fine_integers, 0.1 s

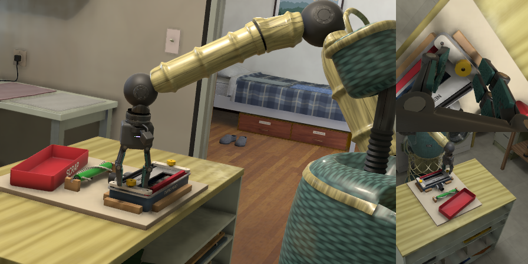R 658 119 95, 0 0 -100, 54 84 0, 52. Camera -547 1063 575, 70 -68 -22, -67 -73 11
65845,11926,9493,-8813,-30124,-56,5193

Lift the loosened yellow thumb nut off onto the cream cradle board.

65772,11967,9575,-15605,-27240,-66,5196
